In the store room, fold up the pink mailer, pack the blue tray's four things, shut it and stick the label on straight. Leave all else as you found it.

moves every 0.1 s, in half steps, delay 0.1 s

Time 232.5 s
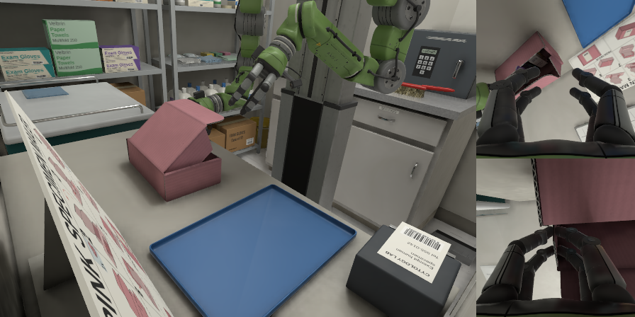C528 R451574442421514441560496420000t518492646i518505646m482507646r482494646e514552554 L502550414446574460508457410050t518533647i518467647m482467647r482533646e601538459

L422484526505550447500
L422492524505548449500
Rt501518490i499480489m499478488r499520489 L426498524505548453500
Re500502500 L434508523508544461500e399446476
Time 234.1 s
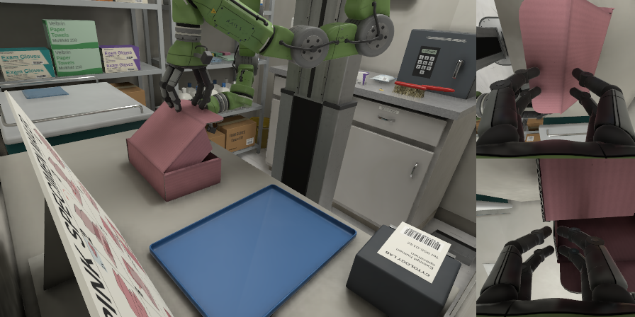C528 R456574446420515441559496419010t519485647i518511646m482514647r482488647e511550558 L469556426496600497422495438050t518533647i518467647m482467647r482533646e543520444

R485484572542490500500t500494500i500509500m500507500r500492500
R465482572554486501500t500487500i500515500m500514500r500485500
R464480560553484503500t500483500i500518500m500517500r500482500
R464480546551482503500t500482500i500519500m500519500r500481500
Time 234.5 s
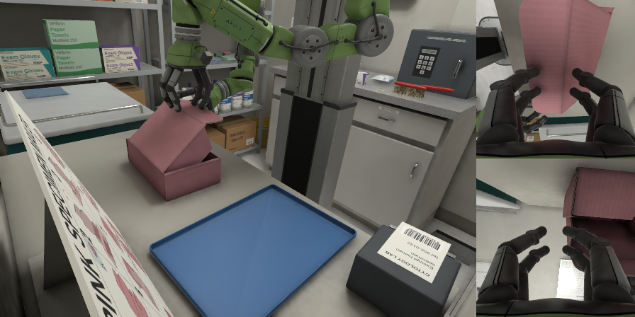C528 R455572459424529442563515424029t519477647i518521646m482521647r482479647e516544570 L469556426496600497422495438050t518533647i518467647m482467647r482533646e543520444

R463484530546480501500t500482500i500519500m500519500r500481500
R463484514542476502500t500486500i500516500m500516500r500484500
R464486506542474502500i500510500
R460486502547470503500
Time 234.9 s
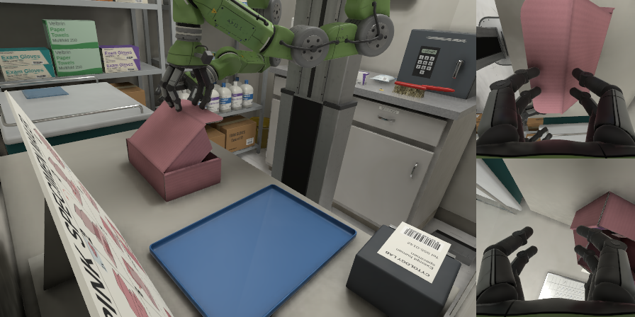C528 R448569466431546445572538442072t519455647i518543647m482543647r482457647e535542564 L469556426495600497422495438050t518533647i518467647m482467647r482533646e543520444

R449488497557464504500
R439486490567456503500
R435488478567444505500
R434494466563434506500
